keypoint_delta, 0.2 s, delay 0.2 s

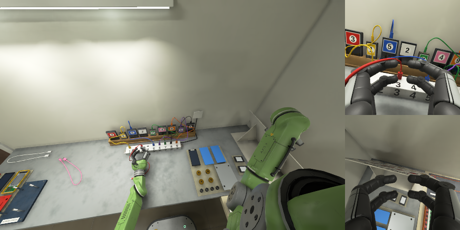R 536 475 327, 59 77 26, 40 0 -92, 20, tips 19 -18 131, 18 18 130, -18 18 130, -18 -18 131. L -225 718 414, -16 -7 98, 97 -18 14, 18, tips 18 17 131, 18 -17 131, -18 -17 131, -18 17 131. Base. Camera 807, 0 69 72, 100 0 0

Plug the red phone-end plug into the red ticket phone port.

R500500501498501503502501495t500500501i500500500m500500500r500499500 L515498486469480495477518492t500500500i500500500m500500500r500500500 B500500500
